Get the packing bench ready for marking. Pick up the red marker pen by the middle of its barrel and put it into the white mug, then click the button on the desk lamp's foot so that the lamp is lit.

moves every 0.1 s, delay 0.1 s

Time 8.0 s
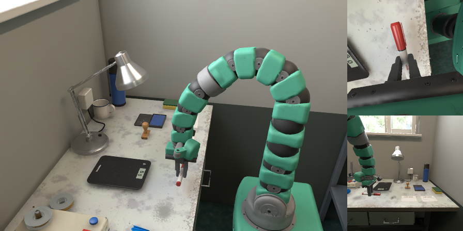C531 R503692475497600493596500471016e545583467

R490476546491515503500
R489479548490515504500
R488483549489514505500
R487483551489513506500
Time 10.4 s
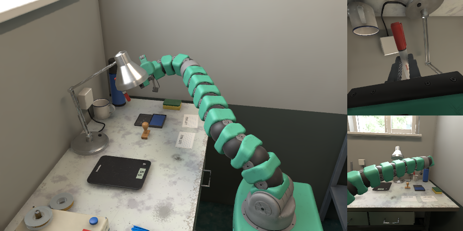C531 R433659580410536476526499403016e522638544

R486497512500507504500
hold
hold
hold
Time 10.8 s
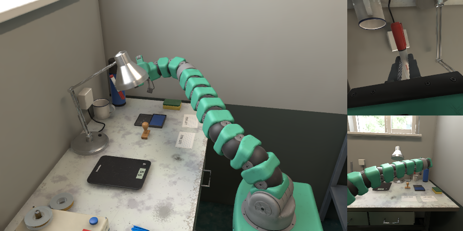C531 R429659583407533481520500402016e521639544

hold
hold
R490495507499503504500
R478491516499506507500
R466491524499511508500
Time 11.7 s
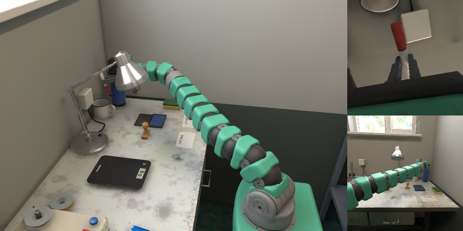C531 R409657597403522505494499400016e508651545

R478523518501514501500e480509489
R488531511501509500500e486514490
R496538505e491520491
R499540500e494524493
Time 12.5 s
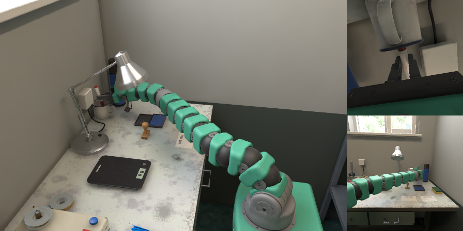C531 R403683602404521519481500402016e500667540

R501512499
R501504499
hold
hold
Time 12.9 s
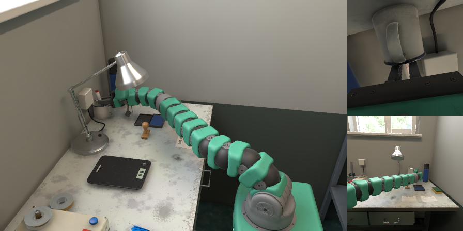C531 R403687602404521519481500402016e500670539

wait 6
R501498500500500500514
hold
R501498500501500500500
hold
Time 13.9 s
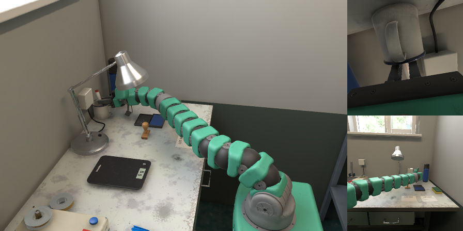C531 R403687602404521519481500402030e500670539

hold
hold
hold
hold
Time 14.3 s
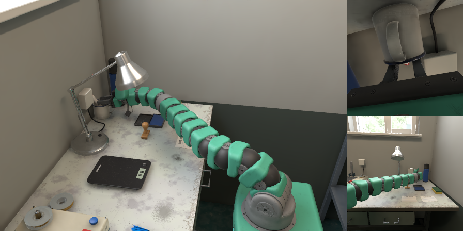C531 R403687602404521519481501402030e500670539

R512491498
R524484495e511475489
R534477492499499500500e520465489
R535480491499497498500e525465493
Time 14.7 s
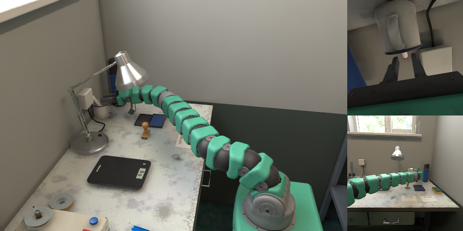C531 R411682600404521519481500402030e504662535

R529482487499493495500e521470501
R520489483499489492497
R514492481499486490500
R510495478499484489500
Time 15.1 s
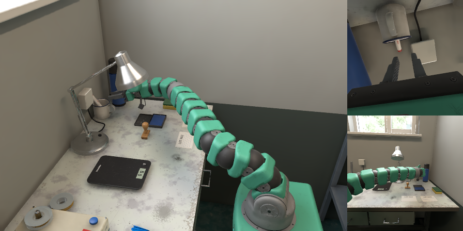C531 R421676592405532503497500400027e512652536

R506497475500483488500
R503500473500484488486
R499501471501484488500
R496502467501484488494
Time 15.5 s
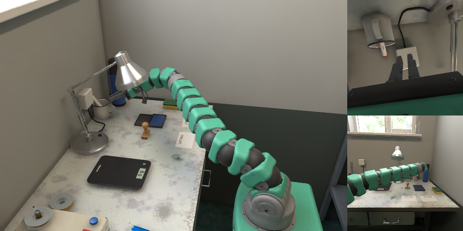C531 R421677580414548484519500402003e510649540

R492504463502484488500
R488507459503484488495
R485515455504485488500
R484522454504486488500e474498486
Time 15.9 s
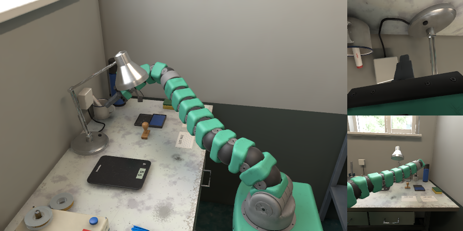C531 R416681563428563470539500408000e503650539

R486529458504487488500e477488486
R493531467505488489500e483486490
R496530475505490492500e486496492
R497525482504492494500
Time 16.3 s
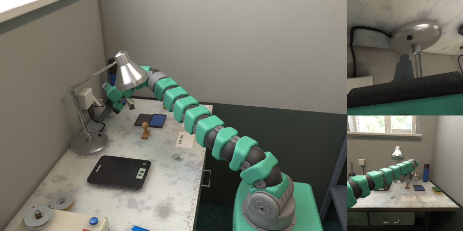C531 R412694550443574464553500415000e494646534

R496517489
R496510493501498498500
R498504496
R499501499
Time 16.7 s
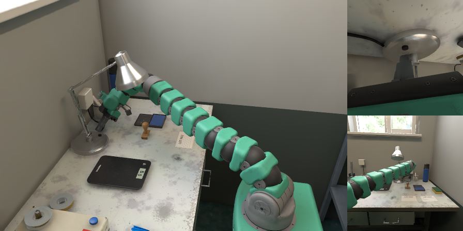C531 R410698548446576464556500417000e491649532

hold
hold
hold
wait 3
R501500499
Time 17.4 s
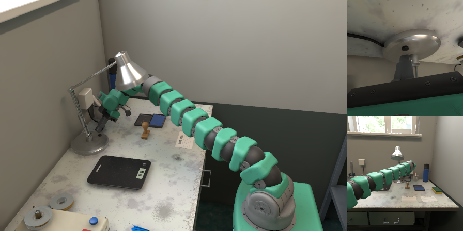C531 R410699548446576464555500417000e491650532

R501503499
R502503498
R502503498
R502502498
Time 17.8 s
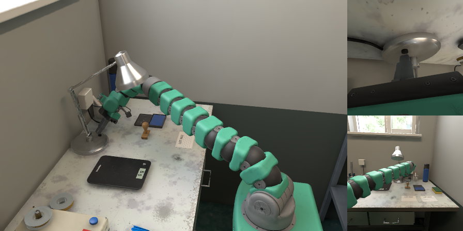C531 R411701547446576464555500417000e491647531

R501504500
R501504500
R501505500
R501504500
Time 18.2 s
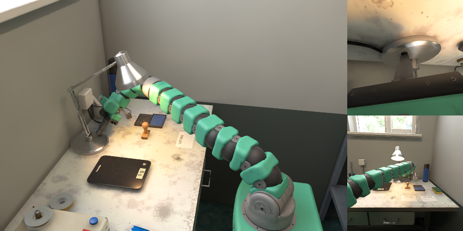C531 R411702547445575464555500417000e492647531

R501499500
hold
hold
hold
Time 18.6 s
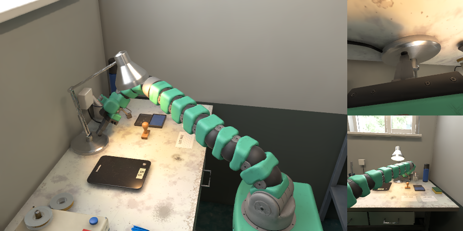C531 R411702547446576464555500417000e492647531

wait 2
R504488502
R508476506500500501512
R516466512498499504500
R523464516496499505540
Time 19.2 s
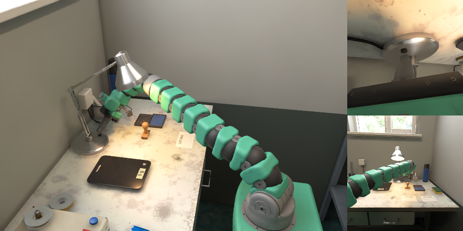C531 R413696549445575464555500417000e495644533

R530463518495498506540
R533464517496498506540e532484520
R532468515496499505540e532480517
R528471509496499504540
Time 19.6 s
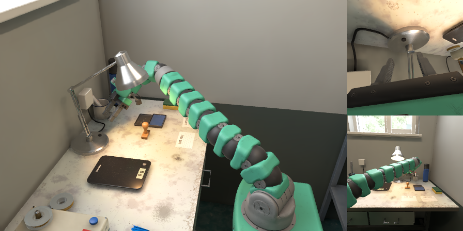C531 R425681556439568459557501418080e507637540

R522479507497499503530
R516485505e513494508
R508492503499499501500e508498506
Re503502504
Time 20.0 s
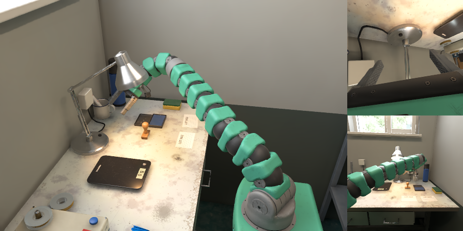C531 R433673559437564456558500418110e514633543

R500498499
R501498500
hold
hold
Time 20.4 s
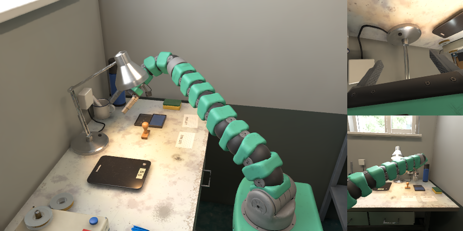C531 R433673559437564455558500419110e514633543

hold
hold
hold
hold
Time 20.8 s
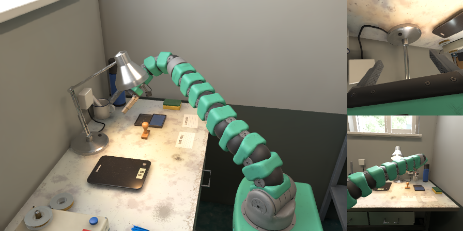C531 R433673559437564455558500419110e514633543

hold
hold
hold
hold
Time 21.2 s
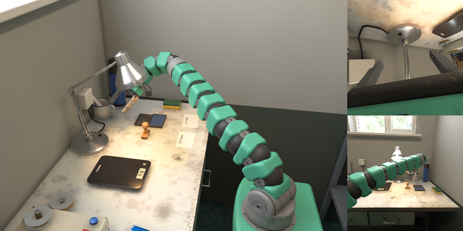C531 R433673559437564455558500419110e514633543

done
